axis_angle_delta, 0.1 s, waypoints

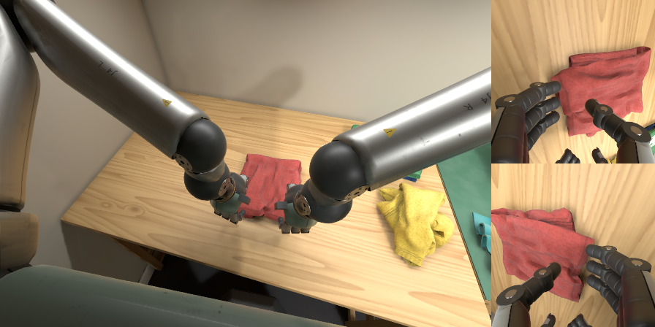R 389 -58 86, 35 11 -93, -92 -18 -36, 32, tips 0 -25 145, 23 25 147, 0 25 146, -23 25 146. L 394 79 88, 34 -14 -93, 89 -27 37, 32, tips 0 25 145, 23 -24 147, 0 -24 146, -23 -25 146. Base. Head 10 52. Camera 127 13 600, 61 11 -79, 17 -99 0

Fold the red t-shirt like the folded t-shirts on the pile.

right position: -0.6 0.4 -1.5; rotation: -0.19 -0.86 0.48 2.3; gripper: 3.1; thumb: 0.0 0.0 -0.1; index: 0.0 0.0 0.0; middle: 0.0 -0.1 0.0; ring: 0.0 0.0 0.0
left position: -1.0 -0.2 -2.0; rotation: 0.17 -0.72 -0.67 2.3; gripper: 2.9; thumb: 0.0 -0.2 -0.1; index: 0.0 0.2 0.0; middle: 0.0 0.0 0.0; ring: 0.0 0.2 0.0
base: 0.0 0.0 0.0
head: -0.7 0.1
